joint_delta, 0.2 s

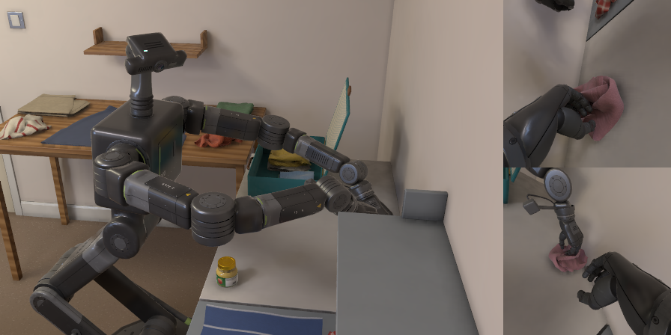R joints 93 28 -89 68 97 -45 -13, 655 -73 144, 9 10 -99, 65 75 14, 26, tips 15 26 124, 21 67 125, 4 67 125, -13 68 121, -28 70 109. L joints 83 17 -90 44 97 -38 -38, 712 109 20, 21 9 -97, -59 81 -5, 16, tips 15 -32 124, 21 -63 125, 4 -62 125, -12 -63 122, -28 -65 109. Torso joints 242. Base. Camera 644 -1337 951, -20 88 -44, 98 22 0

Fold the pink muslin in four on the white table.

Rt500500500i500500500m500501500r500501501l500500500 L499491503486502498493492t500495500i500504500m500505500r500505500l500505500 B500500500
